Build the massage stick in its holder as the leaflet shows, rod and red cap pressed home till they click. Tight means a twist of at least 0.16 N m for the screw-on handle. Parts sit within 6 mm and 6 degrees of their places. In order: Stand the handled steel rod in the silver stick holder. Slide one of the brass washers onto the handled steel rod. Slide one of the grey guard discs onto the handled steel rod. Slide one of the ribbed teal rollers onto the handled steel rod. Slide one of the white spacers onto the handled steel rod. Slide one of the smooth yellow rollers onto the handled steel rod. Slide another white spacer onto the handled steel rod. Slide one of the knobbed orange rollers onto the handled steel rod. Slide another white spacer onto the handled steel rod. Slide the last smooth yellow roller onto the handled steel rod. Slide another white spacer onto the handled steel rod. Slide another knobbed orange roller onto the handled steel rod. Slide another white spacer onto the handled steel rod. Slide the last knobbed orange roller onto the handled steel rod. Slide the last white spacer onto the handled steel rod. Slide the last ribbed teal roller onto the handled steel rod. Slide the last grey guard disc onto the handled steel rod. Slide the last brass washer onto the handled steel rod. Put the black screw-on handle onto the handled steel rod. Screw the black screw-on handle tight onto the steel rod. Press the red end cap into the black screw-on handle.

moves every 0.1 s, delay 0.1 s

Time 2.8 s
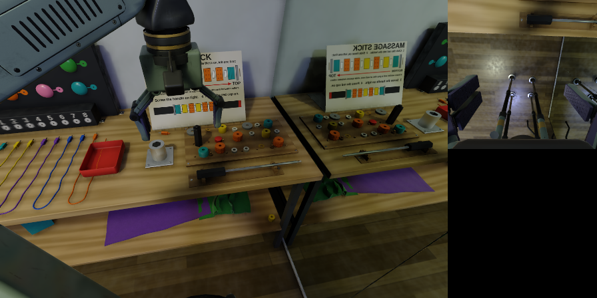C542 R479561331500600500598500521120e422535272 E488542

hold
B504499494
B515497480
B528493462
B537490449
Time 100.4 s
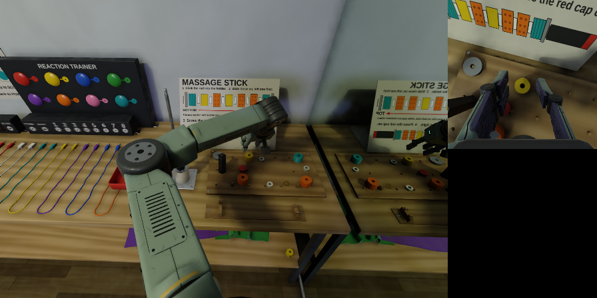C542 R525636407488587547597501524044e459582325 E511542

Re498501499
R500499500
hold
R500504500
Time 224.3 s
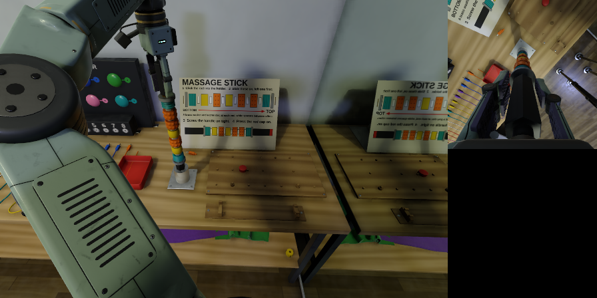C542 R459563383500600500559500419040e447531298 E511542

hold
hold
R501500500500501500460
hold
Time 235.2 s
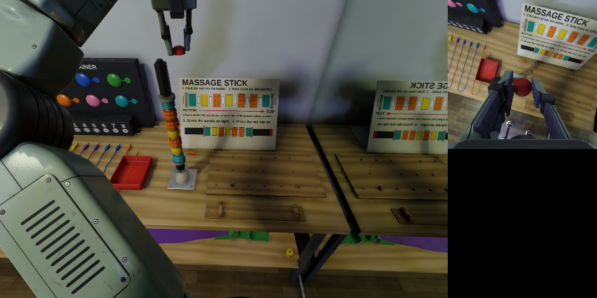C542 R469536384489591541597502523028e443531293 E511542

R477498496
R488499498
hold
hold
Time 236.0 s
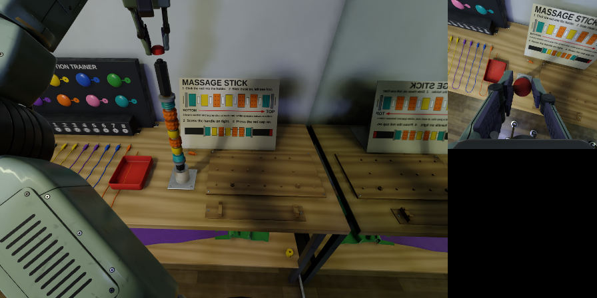C542 R459535383489591541598502522028e439532289 E511542

R500509500
R500508500
R500507500
R500506500
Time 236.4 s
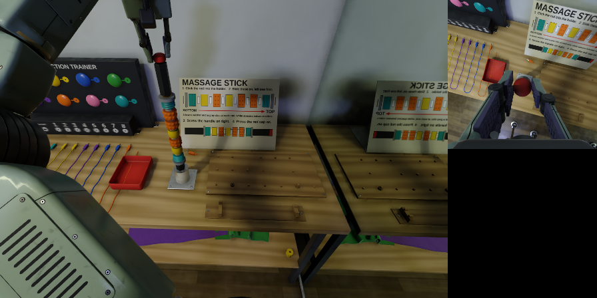C542 R459540383489591541597502522028e437535288 E511542

R500506500
R500506500
hold
hold
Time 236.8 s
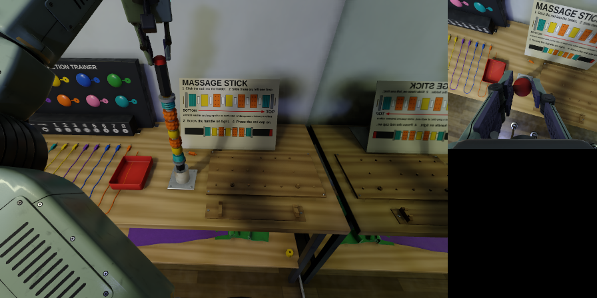C542 R459541383488590541597502522028e436535288 E511542

R500502501
R500498501
hold
hold
hold
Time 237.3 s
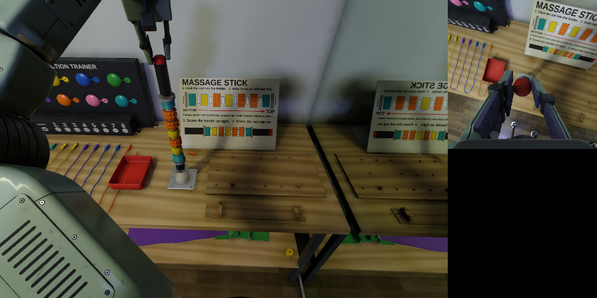C542 R459540383488591541597503522028e437535288 E511542

hold
hold
R500500500
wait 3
R500500500500500500522
hold
hold
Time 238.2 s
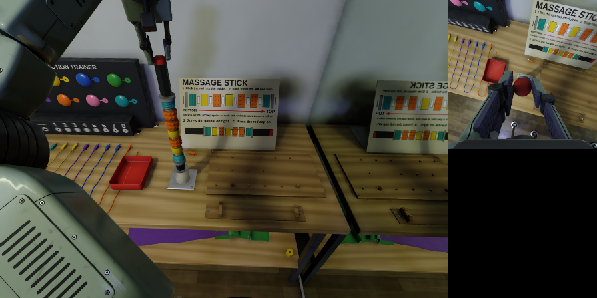C542 R459541383489591541597502522029e437535288 E511542

hold
hold
hold
R501499496
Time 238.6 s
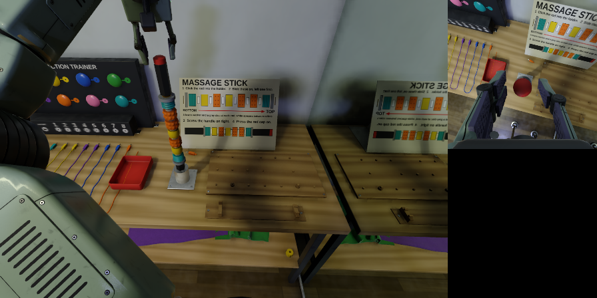C542 R459541383489591541597502522050e437535288 E511542

R503497488
R506497478e491505491
R510500469e487509488
R516505468501501500500
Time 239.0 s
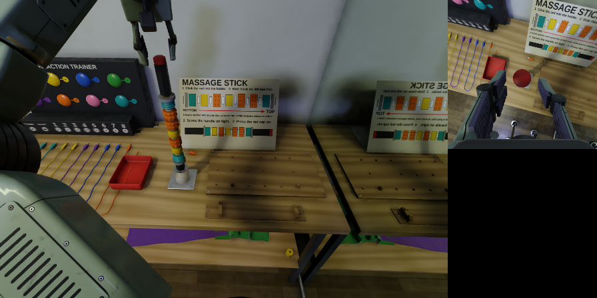C542 R461540378489591541597502522050e435536286 E511542

R527511471505501501500
R536516476508500501500
R537517483508500501500
R529513490506500501500
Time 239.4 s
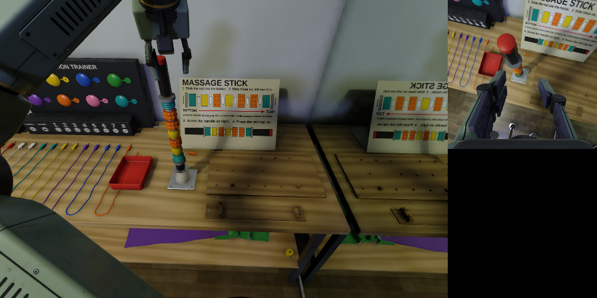C542 R471544365487587548598502522050e429539279 E511542

R515507495503500500500
hold
hold
hold
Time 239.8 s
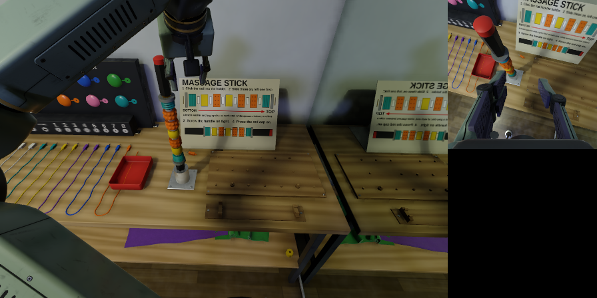C542 R479547363486584553598502522050e428540278 E511542

hold
hold
hold
hold
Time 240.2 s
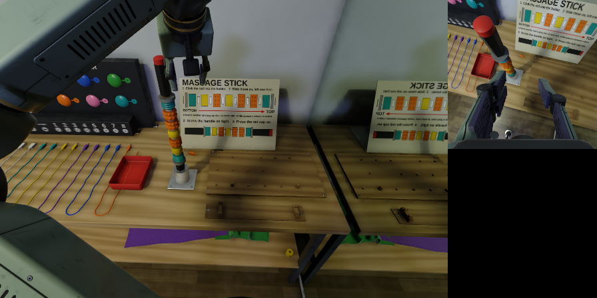C542 R479547363487584553598502522050e428540278 E511542

hold
hold
hold
hold
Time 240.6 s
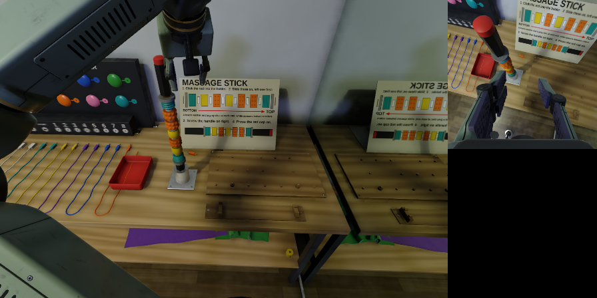C542 R479547363487584553598502522050e428540278 E511542

done
